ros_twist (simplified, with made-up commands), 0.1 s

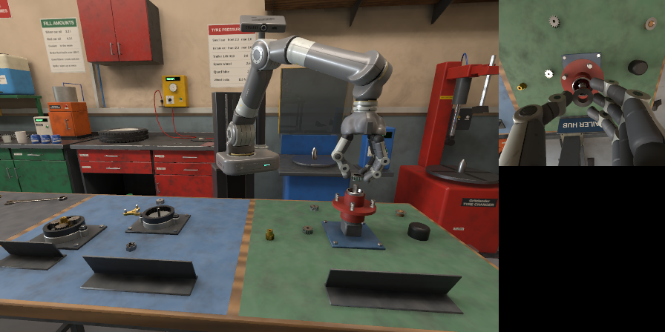R 642 162 1061, 0 0 -100, 54 84 0, 35, tips 0 -28 176, 30 22 177, 0 30 179, -30 22 177. Base. Camera 1141 -370 1261, -90 34 -26, 36 93 -1

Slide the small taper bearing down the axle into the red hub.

twist: {linear: {x: -0.002, y: -0.009, z: -0.030}, angular: {x: 0.04, y: -0.12, z: 0.00}}
gripper: {position: 0.020}
thumb: {thumb_x: 0.000, thumb_y: 0.000, thumb_z: 0.000}
index: {index_x: 0.000, index_y: -0.013, index_z: 0.002}
middle: {middle_x: 0.000, middle_y: 0.000, middle_z: 0.000}
ring: {ring_x: 0.000, ring_y: 0.000, ring_z: 0.000}
cmd_vel: {linear: {x: 0.000, y: 0.000}, angular: {z: 0.00}}
